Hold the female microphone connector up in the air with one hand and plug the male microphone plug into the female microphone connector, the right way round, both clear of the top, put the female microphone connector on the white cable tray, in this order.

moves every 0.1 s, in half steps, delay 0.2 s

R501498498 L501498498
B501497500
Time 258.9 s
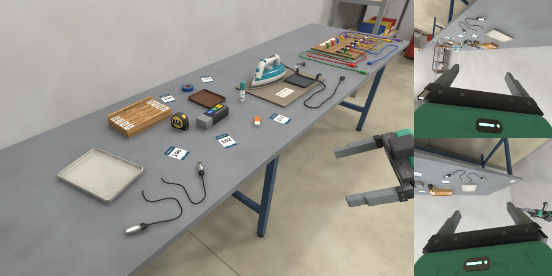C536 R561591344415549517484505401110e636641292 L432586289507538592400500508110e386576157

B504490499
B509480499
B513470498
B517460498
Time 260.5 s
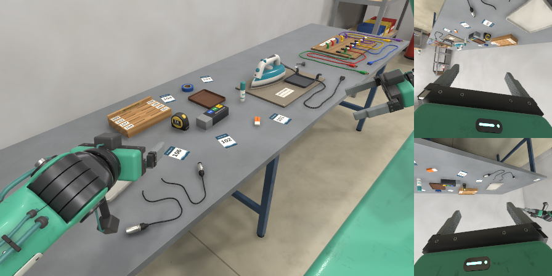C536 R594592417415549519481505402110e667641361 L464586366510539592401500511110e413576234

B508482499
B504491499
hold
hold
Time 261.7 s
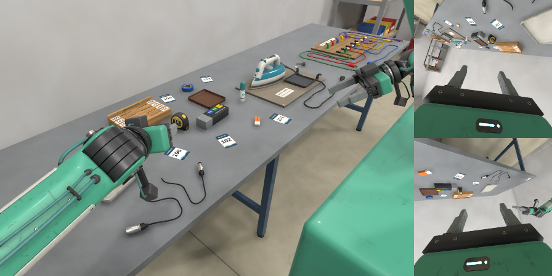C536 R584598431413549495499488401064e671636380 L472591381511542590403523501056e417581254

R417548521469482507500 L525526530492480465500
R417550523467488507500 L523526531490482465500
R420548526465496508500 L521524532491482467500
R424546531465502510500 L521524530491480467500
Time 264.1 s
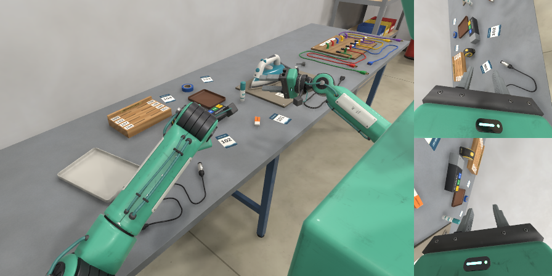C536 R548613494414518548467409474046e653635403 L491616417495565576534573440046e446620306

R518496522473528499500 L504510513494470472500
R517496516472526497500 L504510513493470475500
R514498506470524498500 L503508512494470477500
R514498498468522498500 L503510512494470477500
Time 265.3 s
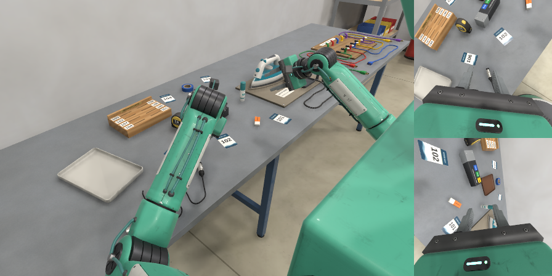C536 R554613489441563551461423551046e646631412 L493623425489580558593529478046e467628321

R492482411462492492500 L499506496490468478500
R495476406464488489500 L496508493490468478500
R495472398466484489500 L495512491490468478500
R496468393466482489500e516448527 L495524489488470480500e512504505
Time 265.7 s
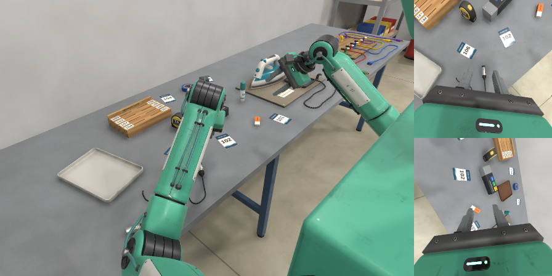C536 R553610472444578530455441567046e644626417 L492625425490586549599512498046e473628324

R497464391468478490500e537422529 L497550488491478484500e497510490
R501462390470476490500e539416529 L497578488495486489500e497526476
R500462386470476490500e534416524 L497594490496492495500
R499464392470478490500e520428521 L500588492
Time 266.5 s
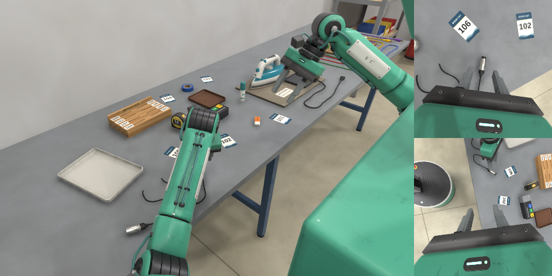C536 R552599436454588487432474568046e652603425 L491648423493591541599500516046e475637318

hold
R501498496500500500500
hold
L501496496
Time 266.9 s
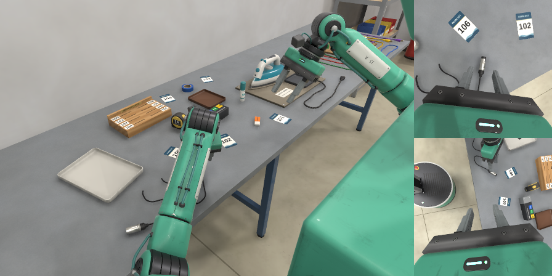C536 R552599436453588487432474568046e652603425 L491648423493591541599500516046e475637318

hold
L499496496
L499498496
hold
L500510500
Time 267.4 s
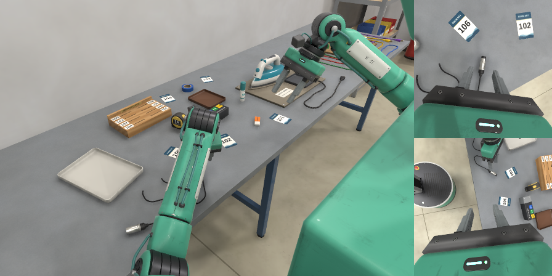C536 R552599436454588487432474568046e653603425 L491647423493591541599500516046e475637318

L498532507
L497548511502502499500
L498546509
L499536504
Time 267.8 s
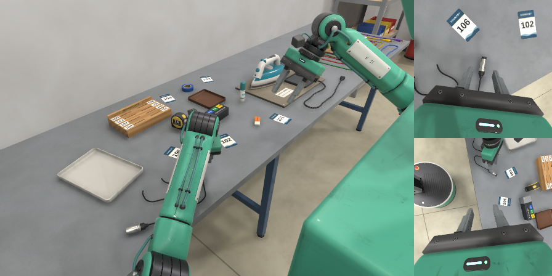C536 R552599436454588487432474568046e653603425 L491653424494591542599500515046e476638317

R499496496 L500526500
L499522498
L499522498
L499518498
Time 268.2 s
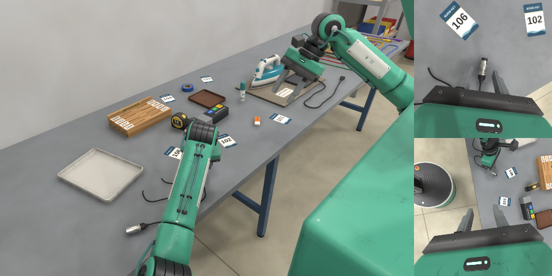C536 R552599436454588487432474568046e652603425 L491660425494590542599500515046e477640316

L501508496
hold
hold
L499498498500500500460
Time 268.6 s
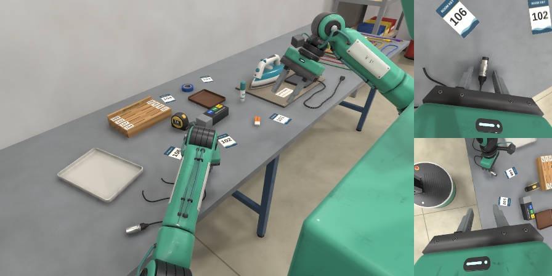C536 R552599436454588487432474568046e652603425 L491663425494590542599500515046e477641315

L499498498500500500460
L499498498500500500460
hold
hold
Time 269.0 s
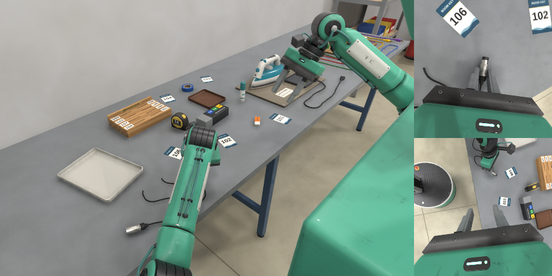C536 R552599436454588487432474568046e652603425 L491663425494591542599500515018e477641315

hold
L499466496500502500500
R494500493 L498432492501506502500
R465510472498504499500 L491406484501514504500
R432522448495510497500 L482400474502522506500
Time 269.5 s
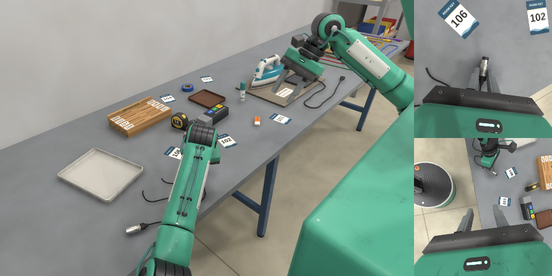C536 R552599436454588487432474568046e652603425 L491656425494590542599500513019e476639316

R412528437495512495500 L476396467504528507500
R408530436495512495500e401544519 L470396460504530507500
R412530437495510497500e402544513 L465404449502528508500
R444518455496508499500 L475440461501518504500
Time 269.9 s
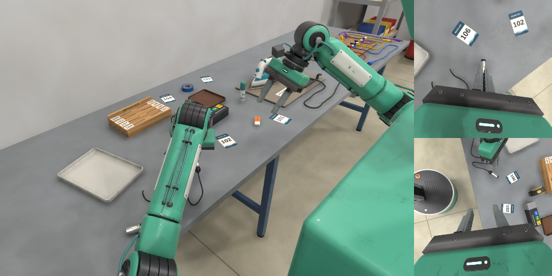C536 R536605425455588487437479574046e636610430 L486636418497589545600505495000e467633316

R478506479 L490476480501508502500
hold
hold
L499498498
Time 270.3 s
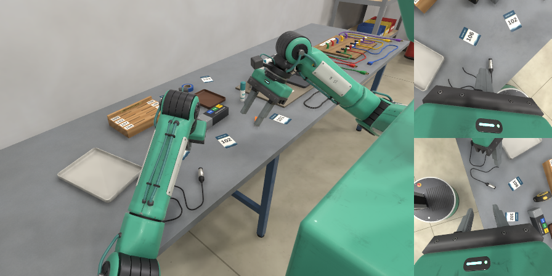C536 R528607419455588487439481577046e628613430 L483628414499589546599508486000e462631314

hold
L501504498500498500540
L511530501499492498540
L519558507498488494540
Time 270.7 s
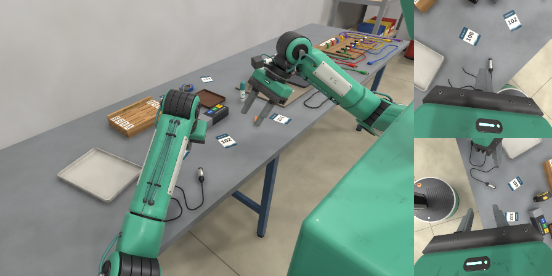C536 R528607419455588487439481577046e628613430 L483628414499589545599508487000e462631314

L521572509498484494525
L521570509498484494500
L521570507498484494500
L521568507498484494500
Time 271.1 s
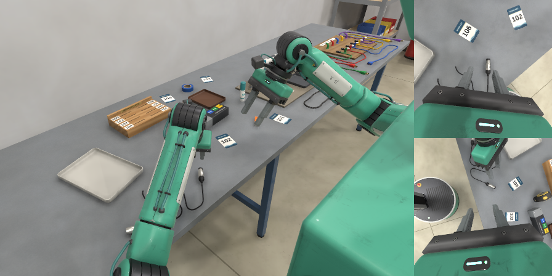C536 R528607420455588487439481577046e628613430 L487642416498590544600504497046e468637313

L519564507499484496500
L516556506499488496500
L509544502499494498500
L502532499
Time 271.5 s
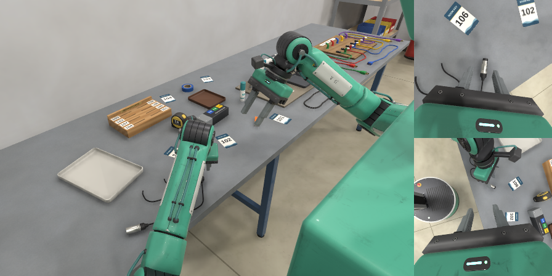C536 R528607420455588487439481577046e628613430 L491656418496591542600500508046e474642311

L499528496500498500500
L501524496
L501512498
L499502498
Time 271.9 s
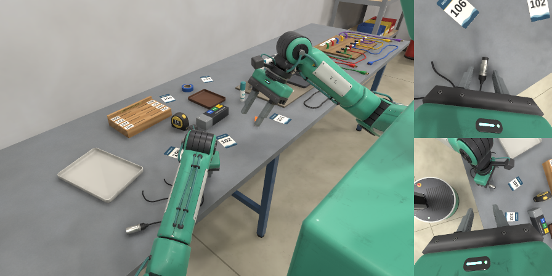C536 R528607419455588487439481577046e628613430 L491662418496591542600500509046e475644309

hold
L499498498500500500460
L499498498500500500460
L499498498500500500462
hold
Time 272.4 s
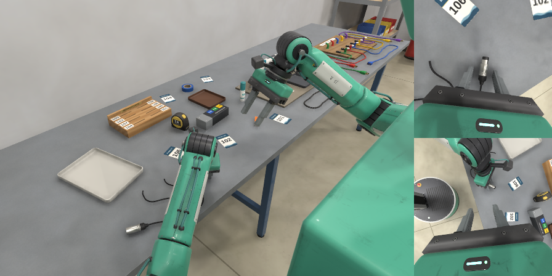C536 R528607420455588487439481577046e628613430 L491663418496591542600500509027e475644309

hold
hold
L499468496500502500500
L498436492501504502500
L492410486503512503500
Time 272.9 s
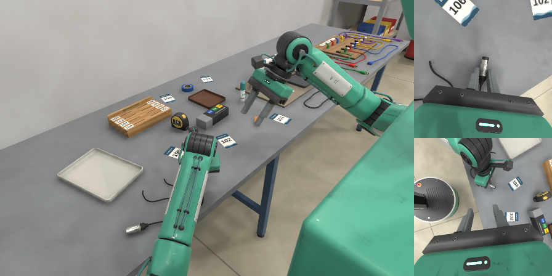C536 R528607420455588487439481577046e628613430 L491661418496591542600500509018e475644310

L485402477504522505500
L477396471502526508500
L474398466502528508500
L467404455502526506500
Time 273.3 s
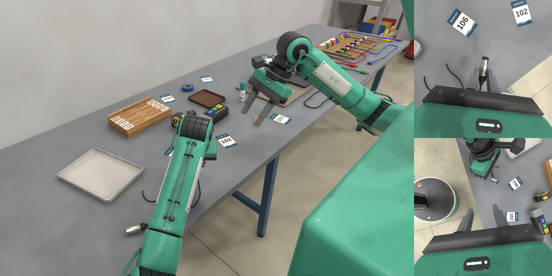C536 R528607419455588487439481577046e628613430 L488642414498590544600504496018e468638312

R494500493 L458412445502524506500
R466510474498504499500 L451422437504522505500e427460468
R435520452497508497500 L446430432504522505500e401440448
R417526440496508495500 L440440425502520506500e397432435
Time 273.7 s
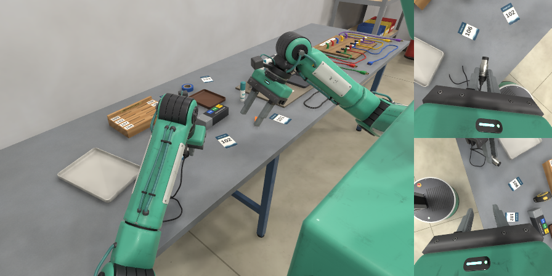C536 R526608418455588486440481578046e625615431 L480623404502589546597509479018e456631308

R415526440495508495500 L439446421501520504500e407434424
R420528441495510497500 L440450417501518504500e424450421
R420528441495510497500 L437454416501518504500e432452413
R419526439495508497500 L437462416501518504500e441456406
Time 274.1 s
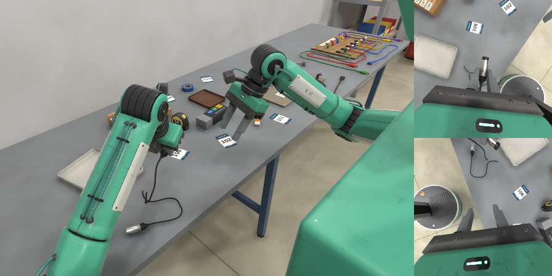C536 R508615406457589486445486582046e605620430 L468612388504588546593514465018e436618293

R417526440495508497500 L433464415504518505500e453464403
R417528440495510497500 L434470412503518503500e466476406
R417528440495510497500 L434470412501518504500
R418528442495508497500e410528450 L435474414502516506500
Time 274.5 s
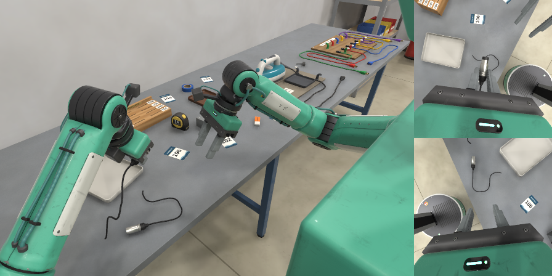C536 R491621394458590485450491586046e586624425 L454605371508588547587517454018e426610273

R420526443497508497500e406544428 L435478414502518506500
R420528441495510497500e405550412 L434480412502520506500
R420528441495510497500e415542411 L434482412502520506500
R420530443495508497500e423532415 L436486412504524507500
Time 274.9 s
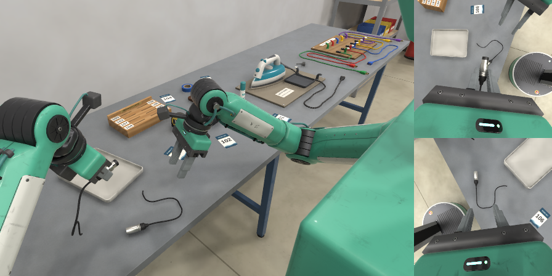C536 R473627382460590485455496589046e567632412 L440601353510588547579521443018e423607253

R425534446497508497500e433522423 L440490419504526507500
R433544454498506499500e452516439 L463492450502518506500
R444556462498506501500 L489496482
R458566476
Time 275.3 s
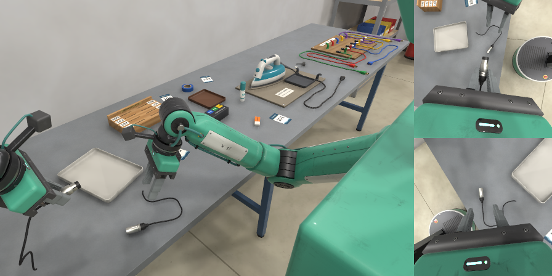C536 R456634371462591484460500592046e552637396 L428599337514587547568526431018e424603236

R469568484
R483544490
hold
R502500499
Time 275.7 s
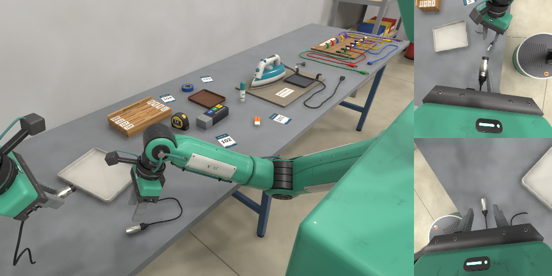C536 R449647367461591484462500592046e551640390 L428599337514588546568526431018e424603236

hold
hold
hold
R504496501 L504496501
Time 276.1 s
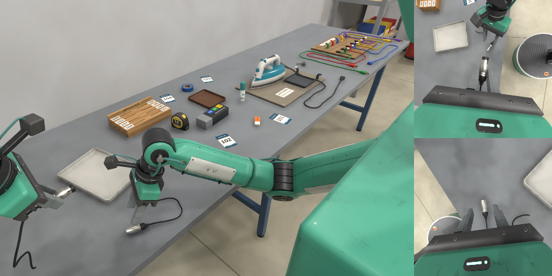C536 R449647366461591484461500592046e551640390 L428599337514588546568526431018e424603236

R507494502 L505498503
L505498503
hold
hold
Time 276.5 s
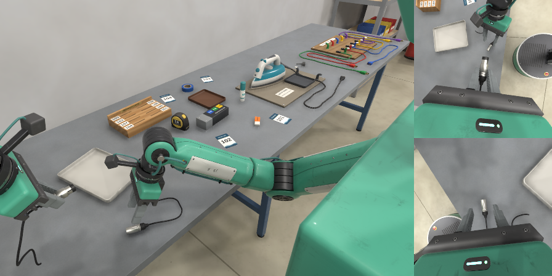C536 R449647367461591484462500592046e552640391 L428599338514587546568526431018e424604236

hold
R502498499
hold
hold
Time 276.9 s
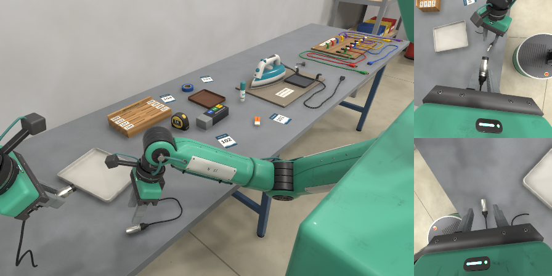C536 R449647367461591484462500592046e552640391 L428599338514587546568526431018e424603236

hold
hold
hold
hold
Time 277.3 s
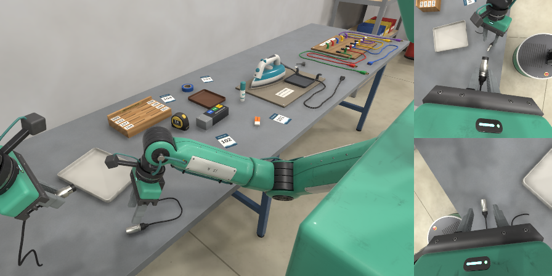C536 R449647367461591484461500592046e552640391 L428599338514587546568526431018e424603236

hold
hold
hold
hold
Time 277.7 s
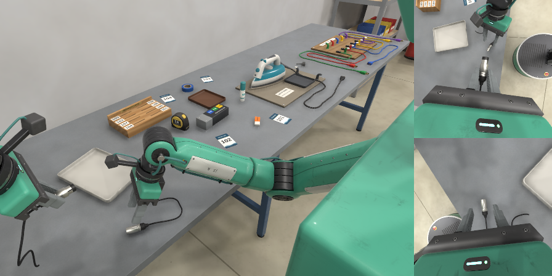C536 R449647367461591484461500592046e552640391 L428599338514587546568526431018e423603236

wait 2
R504524501500504500500
R504550501500510500500
R506554500500510500500
R504540501498506501500
R504532501e511516487
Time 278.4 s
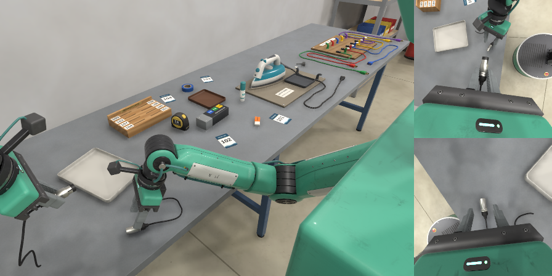C536 R449655367460591486466500594046e555644389 L428599338514587546568526431018e423604236

R502526501500502500500
R502522499
R502520499
R504512499
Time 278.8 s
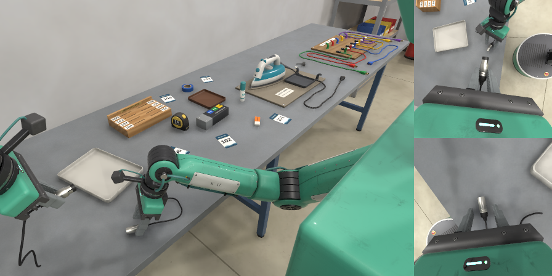C536 R449661367461591486468501595046e557646387 L428599338514587546568526431018e423604236

hold
hold
R502498501500500500460
R502498501500500500460
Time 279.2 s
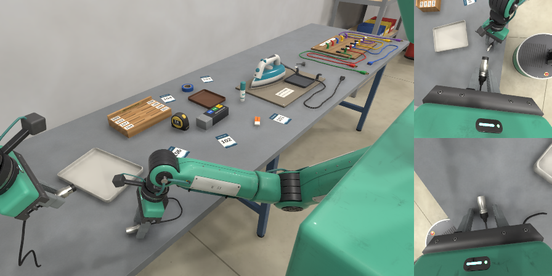C536 R450663367460591486468500595046e557647387 L428599338514587546568526431018e423604236

R502498501501500502460
R502498499
hold
hold
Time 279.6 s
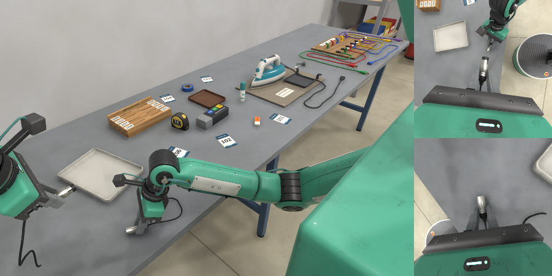C536 R450663367460591486468500595018e558647387 L428599338514587546568526431018e423604236

hold
R504468501500498500500
R505436503501496502500
R511408511504492505500
R520400519507488509500
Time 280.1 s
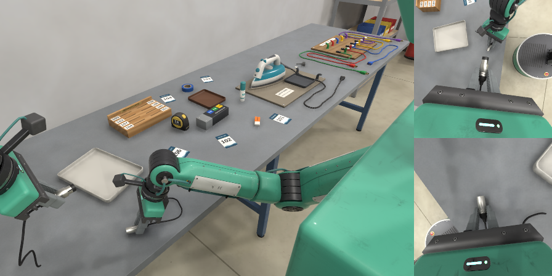C536 R450659367460590486467500594018e556645388 L428599338514587546568526431018e423604236

R528398527508484512500
R534400534508482512500 L507498509
R545408544505484511500 L524498541502502499500
R554416554505486509500 L542498578506502498500
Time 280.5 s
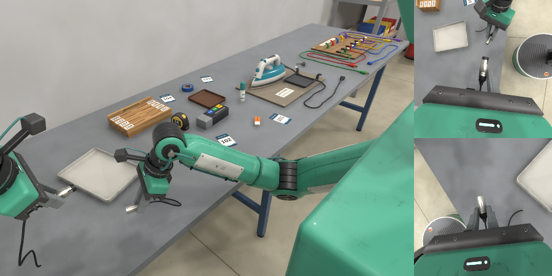C536 R454639371455588486458493591018e556640396 L428599338514587546568526431018e423604237

R563430562505486509500 L554498597508502498500
R566438567505488509500 L555496601508502498500
R570448568505488509500 L554498597508502498500
R573452569506488507500 L552498598508502500500
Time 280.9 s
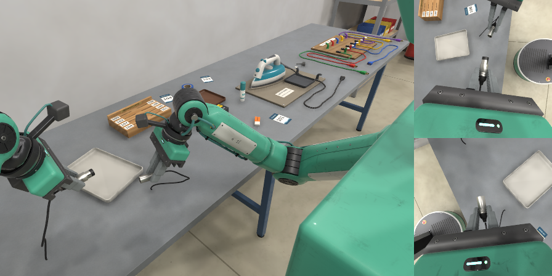C536 R465623383450585485450486585018e563636406 L436599354516585549567527431018e423607254

R575458571506488507500 L552498598508502500500
R576462572504488507500 L552498598508502498500
R578468574505488509500e584480548 L554498597508502498500
R579470576505490509500e597470552 L554498597508502498500
